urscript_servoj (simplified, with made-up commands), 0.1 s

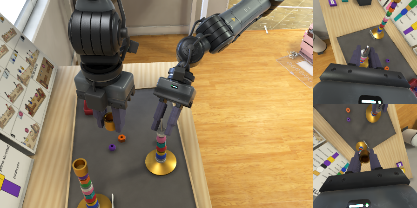R joints 127 19 -141 86 -54 37 -165, 572 -212 285, 0 0 -100, 67 74 0, 29. L joints 56 27 -76 102 -31 -34 -103, 537 -80 161, 51 -60 -62, -77 -64 0, 26. Torso joints 530. Base. Camera 973 -292 738, -64 29 -71, 41 91 0
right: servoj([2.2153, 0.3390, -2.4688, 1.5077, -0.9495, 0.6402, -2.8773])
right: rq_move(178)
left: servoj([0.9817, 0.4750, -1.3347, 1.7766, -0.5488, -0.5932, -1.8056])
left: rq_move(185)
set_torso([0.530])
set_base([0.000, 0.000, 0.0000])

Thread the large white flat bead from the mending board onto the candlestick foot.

right: rq_move(255)
left: servoj([0.9674, 0.4734, -1.3490, 1.7600, -0.5152, -0.5861, -1.8338])
left: rq_move(157)
set_base([0.000, 0.000, -0.0001])
